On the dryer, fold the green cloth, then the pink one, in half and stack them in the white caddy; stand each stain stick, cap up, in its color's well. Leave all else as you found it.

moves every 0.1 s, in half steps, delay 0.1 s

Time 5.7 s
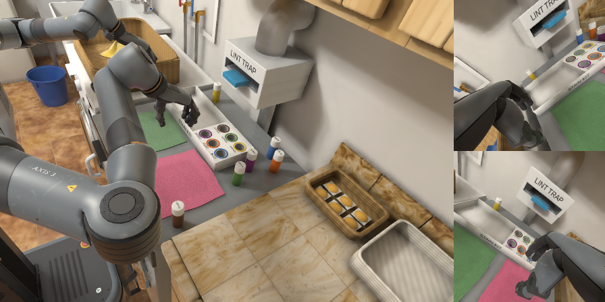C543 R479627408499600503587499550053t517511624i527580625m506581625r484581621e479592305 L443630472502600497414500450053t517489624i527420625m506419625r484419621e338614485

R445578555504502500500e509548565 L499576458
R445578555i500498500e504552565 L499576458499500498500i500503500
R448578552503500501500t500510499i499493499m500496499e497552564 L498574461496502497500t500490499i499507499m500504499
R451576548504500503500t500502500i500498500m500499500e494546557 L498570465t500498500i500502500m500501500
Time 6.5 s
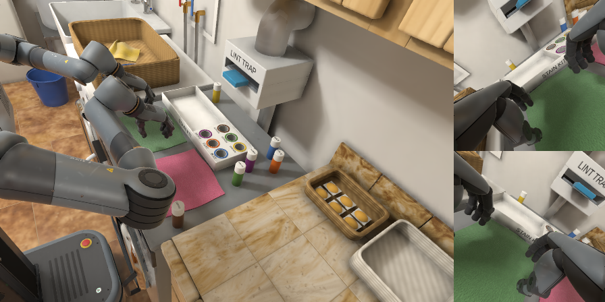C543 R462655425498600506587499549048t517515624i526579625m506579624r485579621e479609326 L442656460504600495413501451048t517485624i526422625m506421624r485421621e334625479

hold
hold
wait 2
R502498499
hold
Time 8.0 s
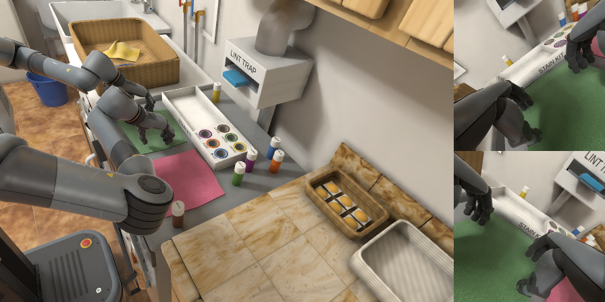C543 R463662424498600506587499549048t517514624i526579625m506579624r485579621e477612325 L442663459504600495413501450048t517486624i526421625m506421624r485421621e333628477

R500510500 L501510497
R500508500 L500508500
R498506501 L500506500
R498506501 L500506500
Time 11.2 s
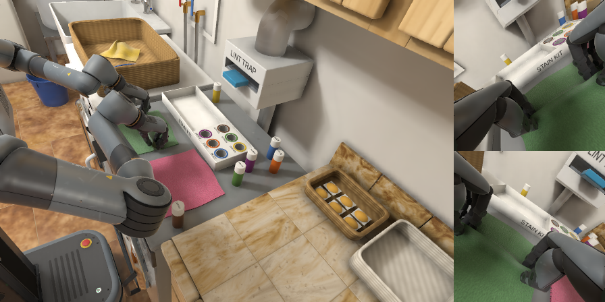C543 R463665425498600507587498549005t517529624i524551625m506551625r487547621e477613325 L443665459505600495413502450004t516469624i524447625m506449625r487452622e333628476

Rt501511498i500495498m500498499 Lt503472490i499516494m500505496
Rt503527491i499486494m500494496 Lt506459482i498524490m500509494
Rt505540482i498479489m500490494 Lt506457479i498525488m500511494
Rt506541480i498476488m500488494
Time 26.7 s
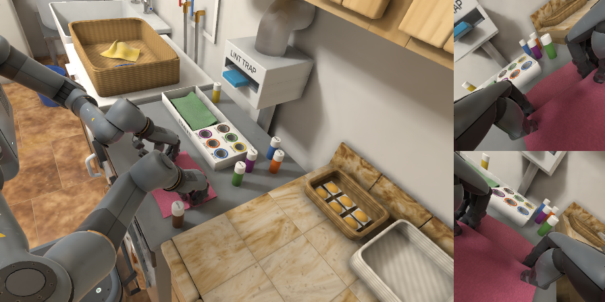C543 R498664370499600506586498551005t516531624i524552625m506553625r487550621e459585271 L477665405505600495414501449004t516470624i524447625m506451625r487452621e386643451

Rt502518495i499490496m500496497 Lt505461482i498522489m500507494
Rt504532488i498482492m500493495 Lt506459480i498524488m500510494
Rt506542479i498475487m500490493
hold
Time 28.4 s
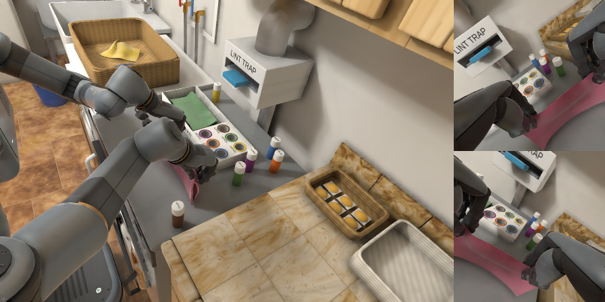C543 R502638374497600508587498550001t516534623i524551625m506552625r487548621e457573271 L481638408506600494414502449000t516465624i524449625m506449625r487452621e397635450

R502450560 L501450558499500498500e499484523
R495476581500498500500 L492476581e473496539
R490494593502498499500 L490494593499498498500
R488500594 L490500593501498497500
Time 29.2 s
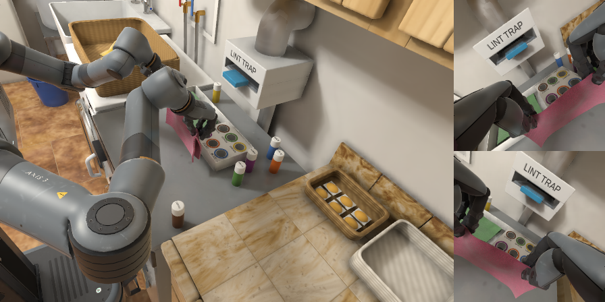C543 R498631410498600509586497551001t516534623i524551625m506552625r487548621e478589301 L477632443508600494415504448000t516465624i524449625m506449625r487452621e383635465

R488500594503498496500 L488498594501498497500
R488504590 L486502591
R489500591 L488500590501500497500
R489502591504500498500 L489500591
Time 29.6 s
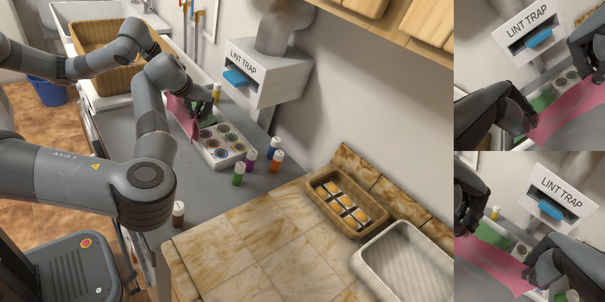C543 R496631430499600510586496552001t516534623i524551625m506552625r487548621e482593321 L474631463509599495415505448000t516465624i524449625m506449625r487452621e374633471

R488500594 L487500592502498499500
R490500589 L487500588504498498500
R491500570501500497500 L489500571
R493500548 L493500551
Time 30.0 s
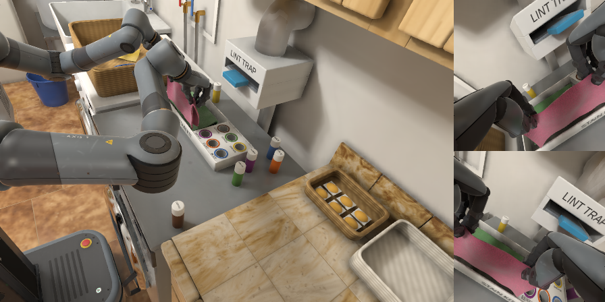C543 R493631449500599511585494552001t516534623i524552625m506552625r487548621e481594339 L472631482510599496415507447000t516465624i524449625m506449625r487452621e368632474

R497500524 L497500524
hold
hold
hold
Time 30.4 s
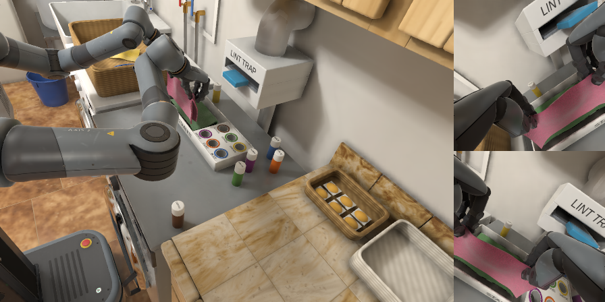C543 R493631452501599511585493551001t516534623i524552625m506552625r487548621e480594343 L471631485510599496415507447000t516465624i524449625m506449625r487452621e367631475

hold
hold
hold
hold
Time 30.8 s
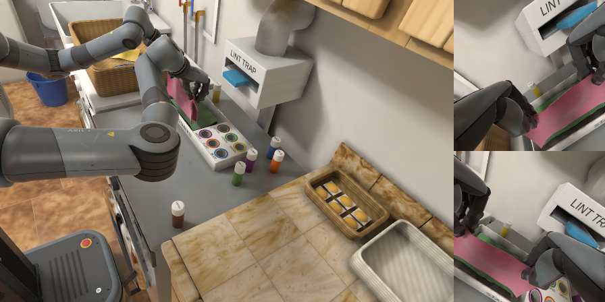C543 R493632452501599511585493551001t516534623i524552625m506552625r487548621e480594342 L471631485510599496415507447000t516465624i524449625m506449625r487452621e367631475

L500498500499500498500
hold
R498500501
hold
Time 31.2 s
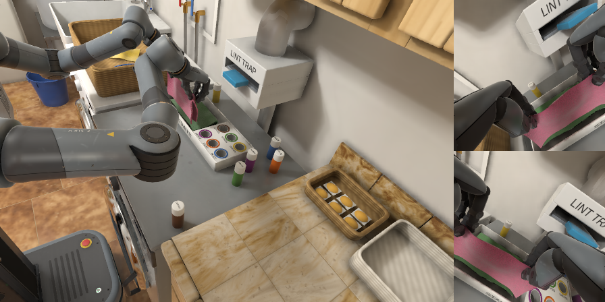C543 R493632452501599512585493551001t516534623i524552625m506552625r487548621e480595342 L471631485511599496415507447000t516465624i524449625m506449625r487452621e367631475

hold
hold
hold
hold
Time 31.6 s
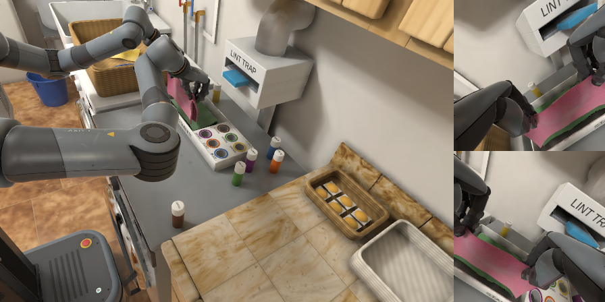C543 R493632452501599512585493551001t516534623i524552625m506552625r487548621e480595342 L471631485511599496416507447000t516465624i524449625m506449625r487452621e367631475

hold
hold
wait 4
R500518500501500497500e500504496 L500520500502500499500
R504538503504500495500e499514494 L504542503503500496500
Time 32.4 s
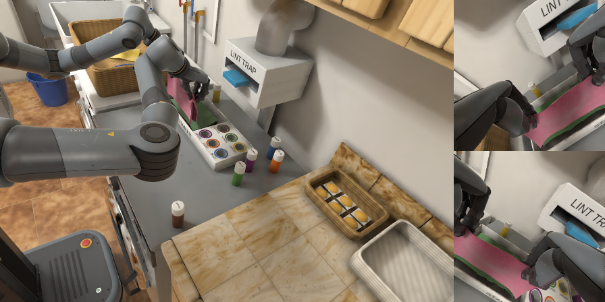C543 R493632452501599512585493551001t516534623i524552625m506552625r487548621e480595342 L471631485511599496416508447000t516465624i524449625m506449625r487452621e366632475

R510552506505500493500e496526497 L511554508503502494500
R517554511505500493500e495526503 L520556512504502491500
R525548518505498493500 L529550517504500491500
R533538521505498493500 L534540518503500494500
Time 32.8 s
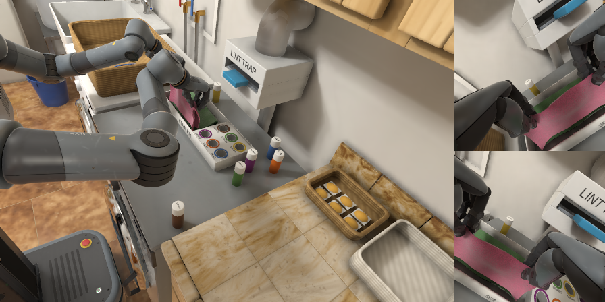C543 R496643454506599515585487551001t516534623i524552625m506552625r487548621e479600343 L474643487516599499415513448000t516465624i524449625m506448625r487452621e364636472

R536534522503500494500 L535534520503500494500
R533532521504500495500 L534534518
R530532518 L530534518503498496500
R524534517503500496500 L526534516
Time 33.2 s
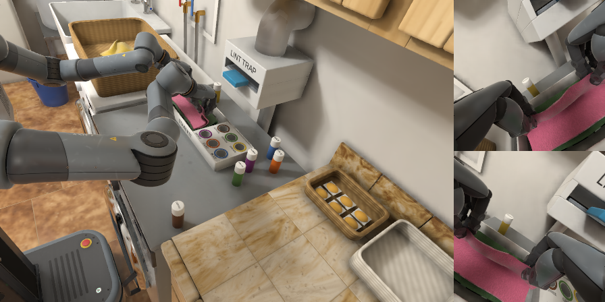C543 R503650459510598518584482551001t516534623i524552625m506552625r487548621e477604347 L482651492519598501416516448000t516465624i524449625m506448625r487452621e367637470

R520532512 L520532512501500497500
R516528510 L517526511501500497500
R510518506 L510516506
R503508501
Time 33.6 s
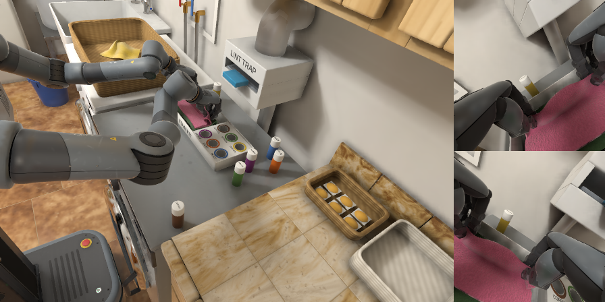C543 R508656462511598519584481551001t516534623i524552625m506553625r487548621e475606349 L487656494521598501417519448000t516465624i524449625m506448625r487452621e370637469

hold
L497508499
R500502500
L500500500500500500500
hold
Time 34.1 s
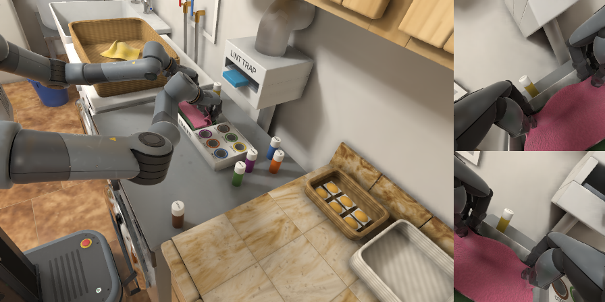C543 R508656462511598519584481551001t516534623i524552625m506553625r487548621e475606349 L487656494521598502417519448000t516465624i524449625m506448625r487452621e370637469

hold
hold
hold
L500500500
hold
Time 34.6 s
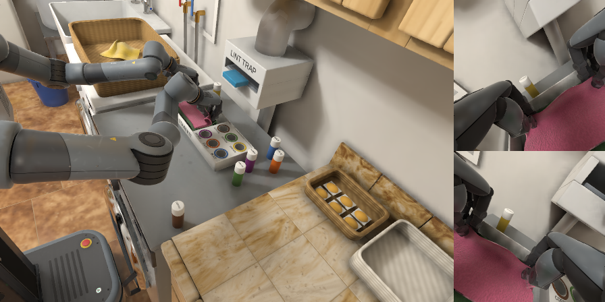C543 R508656462511598518584481551001t516534623i524552625m506553625r487548621e475606349 L487656494521598502417519448000t516465624i524449625m506448625r487452621e370637469

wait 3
Rt505536483i498476488m500488494r500501500 Lt506463482i498523489m500511494r500498500
Rt503519493i500494497m500500498r499509501 Lt503482493i500503498m500498498r499489501
Rt501497500i501511500m500513500r498519501 Lt501508500i502484500m500484500r498478501
Rt500487500i502518500m500518500r498521500 Lt501520501i502476500m500480500r498476501
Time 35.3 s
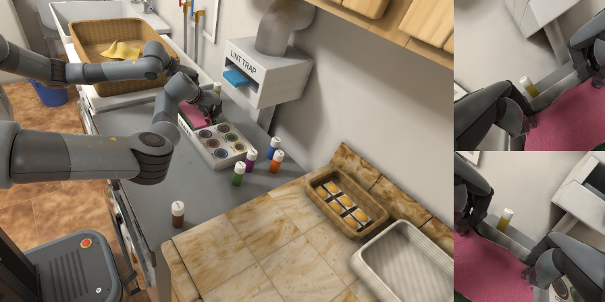C543 R508656462511598518584481551003t516535623i524554626m506555625r487553621e475606349 L487656494521598501417519448001t516464623i524446626m506446625r487446622e370637469

Rt500484500i502520499m500516499 Lt501523500i502478499m500483499r499485499
Ri501513499r499508499 Lt500516500i501485499m500487500r499491498
Rt500495500i500505499 Lt500505499i500495499m500493500r500495499
Rt500500501i500499500m500500501r500502500
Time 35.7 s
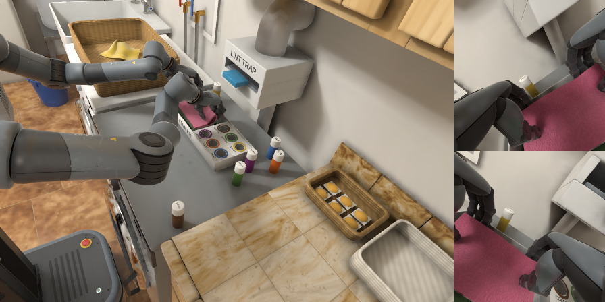C543 R508657462511598518584481551035t517521623i526573625m506572624r485571621e475606349 L487656494521598501417519448044t517485623i526423625m506425624r485426621e370637469

Lt500499500r500498500
Rt500501500i500499500m500499500
R504494500501500497500
R513484503500500491500
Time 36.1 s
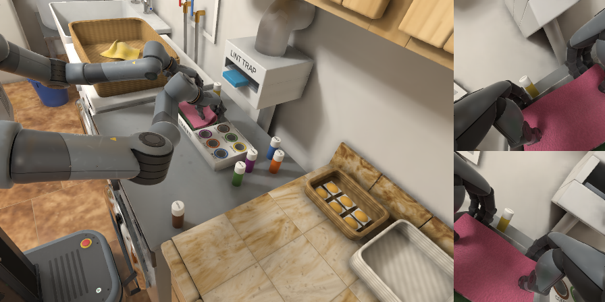C543 R508657462511598518584481551034t517522624i526572625m506572625r485572621e475606349 L487656494521598502417519448045t517484623i526423624m506423625r485423621e370637469

R515468503500500487500 L501498502502500499500
R508452503503500485500 L504494507508500498500
R502444486505500488500 L506484511511498494500
R495448455 L504464507511498490500
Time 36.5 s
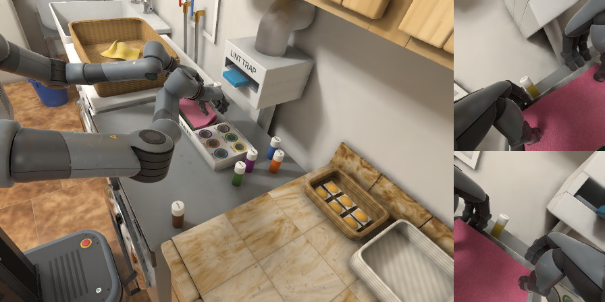C543 R510648462521596520581472551034t517522623i526572625m506572624r485572621e476604347 L488655496522597505417522449045t517484623i526423624m506423625r485423621e370637469

R493460425498502501500e524476429 L508450503507498487500
R492476405495502503500e520480413 L515444503496494488500
R493486395496500505500e515482402 L529450508487490489500
R493490391494500505500 L543464514479486486500
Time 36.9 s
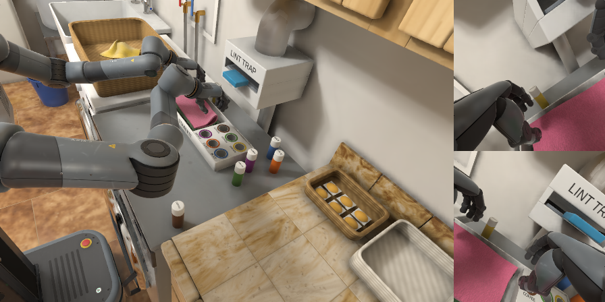C543 R509641445521596519582472550034t517521623i526572625m506572624r485572621e481600329 L491644497530595507421529446045t517484623i526423624m506423625r485423621e373635469

R493492391494502505500 L552480518477482485500
R492490394494502505500 L555484519476480483500
R491490392493500504500e485468397 L552484518476480483500
R491490392493500504500e478462401 L550482519477482482500
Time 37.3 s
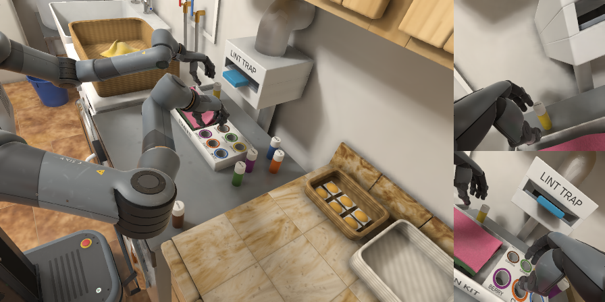C543 R508638422518597516583476551034t517521623i526572625m506572624r485572621e480595308 L502640501541591495432526431045t517484623i526423624m506423625r485423621e384633466

R491490392494502505500e468460399 L546484515480484483500
R491490392494502505500e459454404 L535490511485488488500e520492490
R493490391494500505500e450446404 L522494507490492494500e519490493
R491490392494500505500 L508496503496496497500
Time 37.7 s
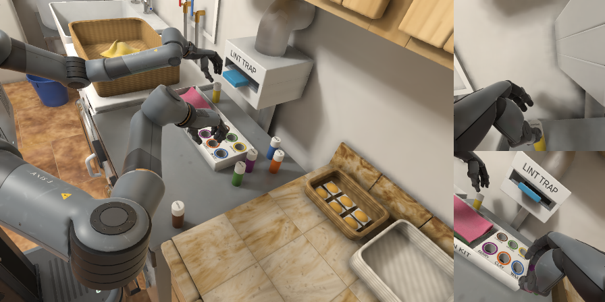C543 R506636399516598512584480551034t517521623i526572625m506572624r485572621e472585287 L511637503551585487442523422045t517484623i526423624m506423625r485423621e391630464

R491490392
R492490394495502503500
R494490411496502505500 L498500501
R497494443e449464466
